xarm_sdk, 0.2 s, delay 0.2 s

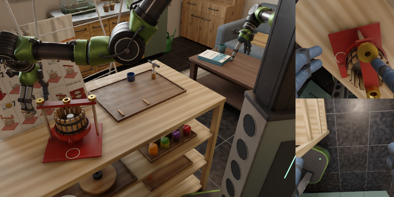R 595 -225 153, 5 2 -100, 52 -85 0, 126, tips 0 -75 146, 12 74 147, -12 74 147. L 179 761 220, -9 4 -100, 94 -33 -10, 75, tips 0 50 145, 12 -43 147, -12 -43 147. Base. Camera -570 470 718, 82 -12 -56, -15 -99 0
right.set_servo_cartesian([595.1, -224.9, 152.6, 179.7, -3.1, 31.3])
right.set_gripper_position(850)
right.move_thumb(0.0, -74.8, 145.6)
right.move_index(11.5, 73.6, 146.7)
right.move_middle(-11.5, 73.6, 146.7)
left.set_servo_cartesian([178.7, 760.6, 219.9, -174.5, -0.3, 70.4])
left.set_gripper_position(507)
left.move_thumb(0.0, 49.6, 145.3)
left.move_index(11.5, -42.6, 147.0)
left.move_middle(-11.5, -42.8, 146.9)
base.move(0.0, 0.0, 0.0)

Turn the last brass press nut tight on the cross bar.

right.set_servo_cartesian([594.4, -223.8, 153.1, 179.7, -3.2, 31.3])
left.set_servo_cartesian([152.5, 780.9, 219.0, -174.6, -0.1, 70.3])
left.set_gripper_position(456)
left.move_thumb(0.0, 42.2, 145.2)
left.move_index(11.5, -42.9, 147.0)
left.move_middle(-11.5, -43.3, 146.8)
base.move(-0.2, -0.2, 0.0)
